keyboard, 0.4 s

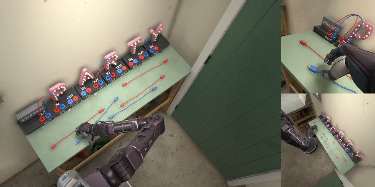R -182 1372 355, -26 94 -23, -80 -7 60, 21, tips 13 22 104, 20 56 105, 5 56 105, -8 34 56, -18 33 50. Base. Camera 2285, 10 90 42, 99 -11 0

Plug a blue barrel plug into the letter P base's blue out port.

> a12 f36 s13
